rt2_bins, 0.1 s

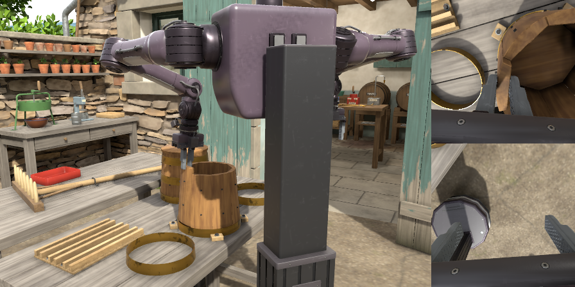R 404 -457 322, 0 1 -100, -5 -100 -1, 110. L 424 142 254, 3 8 -100, 32 -94 -7, 16. Base. Camera -846 451 594, 93 -31 -19, -32 -95 -1

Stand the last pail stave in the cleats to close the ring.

0 128 128 128 128 128 128 0 128 128 126 128 128 128 255 128 128 128
